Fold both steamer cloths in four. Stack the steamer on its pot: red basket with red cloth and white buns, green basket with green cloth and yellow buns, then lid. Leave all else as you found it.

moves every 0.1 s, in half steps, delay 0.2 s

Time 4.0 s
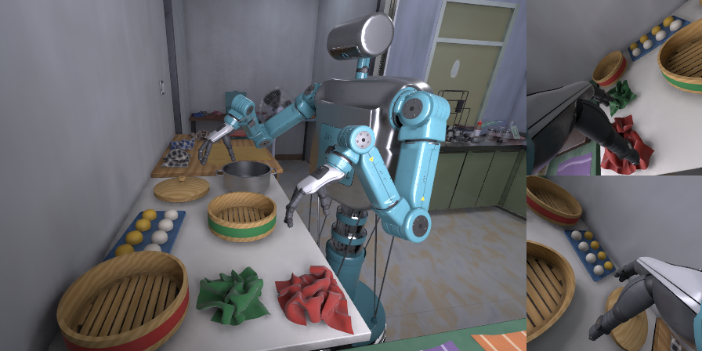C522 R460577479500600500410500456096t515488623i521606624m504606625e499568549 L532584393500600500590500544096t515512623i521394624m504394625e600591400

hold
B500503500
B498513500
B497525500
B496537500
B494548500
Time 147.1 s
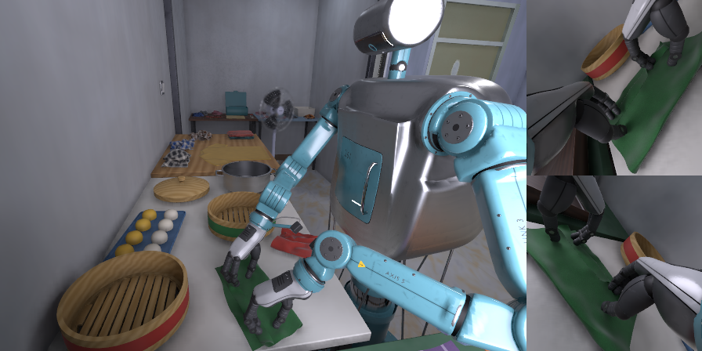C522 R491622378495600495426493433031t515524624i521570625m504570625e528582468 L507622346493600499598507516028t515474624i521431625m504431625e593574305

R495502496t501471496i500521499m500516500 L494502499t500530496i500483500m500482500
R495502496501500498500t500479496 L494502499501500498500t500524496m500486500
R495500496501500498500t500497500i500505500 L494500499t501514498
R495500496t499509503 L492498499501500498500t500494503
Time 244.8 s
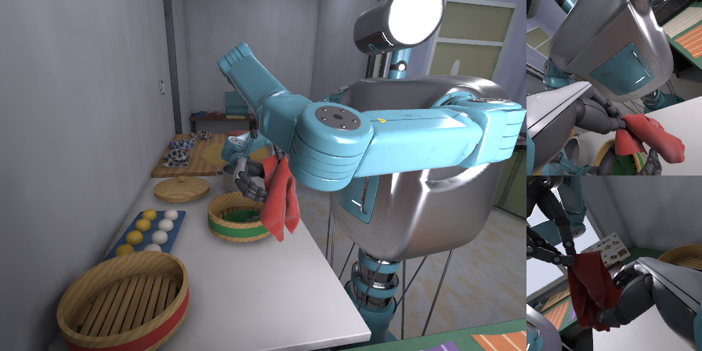C522 R507570401583534455453500412058t515510624i521583626m504583625e511555508 L514546399503600502416503445000t516461625i521450626m505454625e524523332

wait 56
Rt500502500i500498500m500498500
Rt500505500i500496500m500495500
Ri500496500m500495500
Rt500505500i500495500m500495500
Rt500504500i500495500m500495500
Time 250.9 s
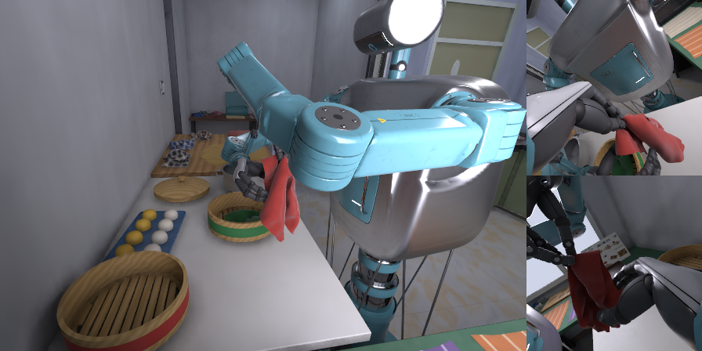C522 R507570401583534455453500412052t515513624i521581626m504580625e511555508 L514546399503600502416503445000t516461625i521450626m505454625e524523332

Rt500504500i500495500m500495500
Rt500504500i500494500m500495500
Rt500504500i500494500m500495500
Rt500504500i500494500m500495500
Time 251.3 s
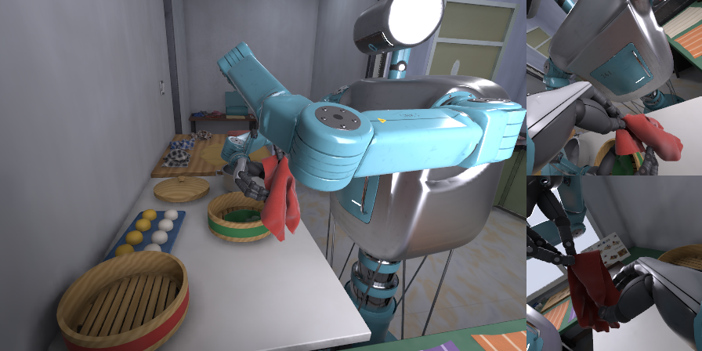C522 R507570401583534455453500412042t515518624i521575626m504574625e511555508 L514546399503600502416503445000t516461625i521450626m505454625e524523332

Rt500504500i500494500m500495500
Rt500504500i500494500m500495500
Rt500505500i500494500m500495500
Rt500505500i500494500m500495500
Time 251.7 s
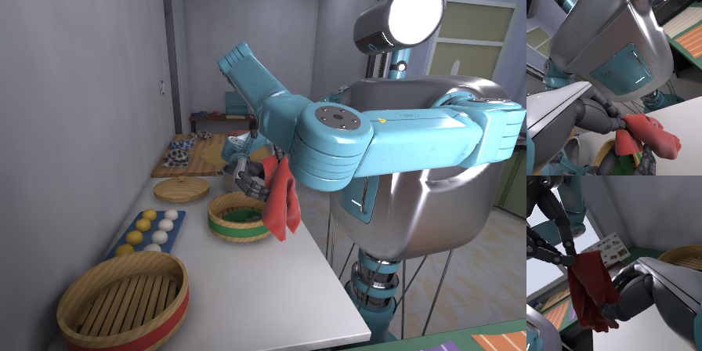C522 R507570401583534455453500412030t515522625i521568626m504568625e511555508 L514546399503600502416503445000t516461625i521450626m505454625e524523332

Rt500505500i500493500m500495500
Rt500505500i500493500m500495500
Rt500505500i500493500m500495500
Rt500505500i500493500m500495500
